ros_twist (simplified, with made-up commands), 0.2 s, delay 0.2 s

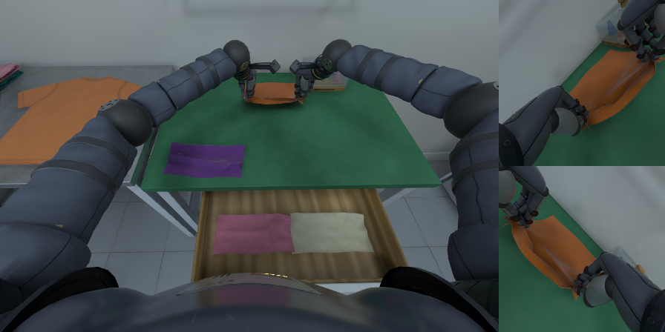R 720 -188 818, 1 0 -100, 97 23 1, 0, tips 14 37 122, 21 50 125, 3 54 124, -13 47 122, -27 49 110. L 720 -3 817, 1 0 -100, -98 20 -1, 0, tips 20 -50 119, 22 -57 128, 5 -39 121, -12 -47 122, -28 -83 110. Base. Head 0 57. Camera 120 0 1264, 54 0 -84, 0 -100 0

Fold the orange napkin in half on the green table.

right_twist: {linear: {x: -0.025, y: -0.003, z: 0.062}, angular: {x: 0.00, y: 0.05, z: 0.00}}
right_gripper: {position: 0.000}
right_thumb: {thumb_x: 0.000, thumb_y: 0.000, thumb_z: 0.000}
right_index: {index_x: 0.000, index_y: 0.000, index_z: 0.000}
right_middle: {middle_x: 0.000, middle_y: 0.000, middle_z: 0.000}
right_ring: {ring_x: 0.000, ring_y: 0.000, ring_z: 0.000}
right_little: {little_x: 0.000, little_y: 0.000, little_z: 0.000}
left_twist: {linear: {x: -0.028, y: -0.006, z: 0.061}, angular: {x: 0.00, y: 0.05, z: 0.00}}
left_gripper: {position: 0.000}
left_thumb: {thumb_x: 0.000, thumb_y: 0.000, thumb_z: 0.000}
left_index: {index_x: 0.000, index_y: 0.000, index_z: 0.000}
left_middle: {middle_x: 0.000, middle_y: 0.000, middle_z: 0.000}
left_ring: {ring_x: 0.000, ring_y: 0.000, ring_z: 0.000}
left_little: {little_x: 0.000, little_y: 0.000, little_z: 0.000}
cmd_vel: {linear: {x: 0.000, y: 0.000}, angular: {z: 0.00}}
head: {pan: 0.00, tilt: 0.00}
